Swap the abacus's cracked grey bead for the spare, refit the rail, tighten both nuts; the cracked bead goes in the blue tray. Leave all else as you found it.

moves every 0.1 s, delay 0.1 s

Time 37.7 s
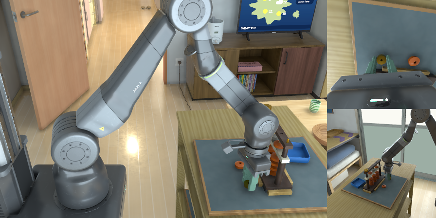C530 R565679435499600500475500597028e513544439

R499501500
hold
hold
R499500500
R499501500
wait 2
R499499500
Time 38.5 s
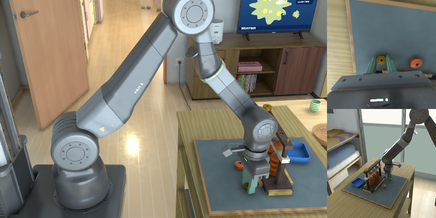C530 R565680435500600500475500597028e513545439

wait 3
R499499499500500500513
hold
hold
R500500500
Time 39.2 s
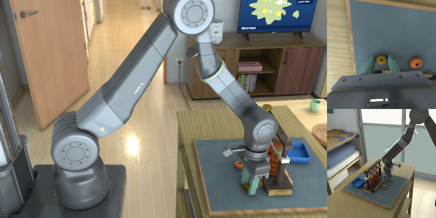C530 R565680435499600500475500597041e513545439

R500496500500501499500
R499486500500504499500
R499473500500512500500
R499460499500524500500
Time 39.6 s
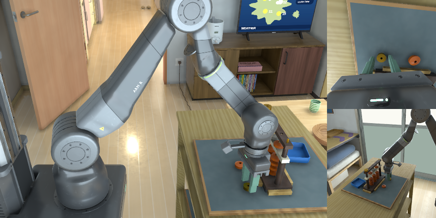C530 R565674435500600500484500599041e509541438

R499452499500533500500
R499448500500537500500
R500447500500538500500
R499447500500538500500
